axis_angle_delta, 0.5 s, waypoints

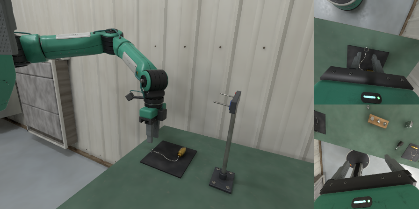R 493 -302 1220, 0 0 -100, 0 -100 0, 110. L 656 105 916, 0 0 -100, 45 89 0, 34. Base. Camera 682 -452 1217, -2 95 -30, 100 3 3

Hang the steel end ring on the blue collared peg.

right position: 0.0 0.0 0.1; rotation: -0.27 -0.96 -0.04 0.1
left position: 0.0 0.0 -1.0; rotation: -0.46 -0.79 0.42 0.3
base: 0.0 0.1 -0.1
